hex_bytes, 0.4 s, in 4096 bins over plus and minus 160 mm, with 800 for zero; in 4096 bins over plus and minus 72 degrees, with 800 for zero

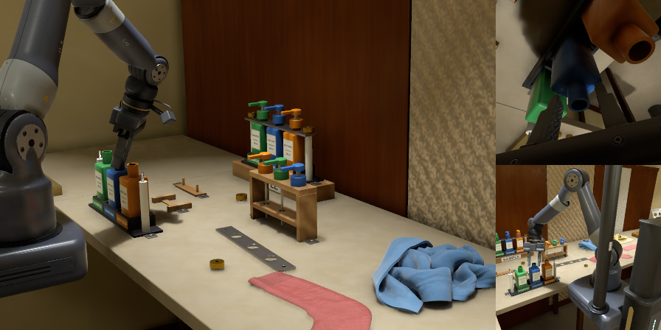R -302 410 1738, -35 93 3, -10 0 -99, 42. Base. Camera 549, -1 24 97, 100 3 0

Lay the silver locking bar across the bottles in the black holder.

86284160780080B8AF9E3800800800
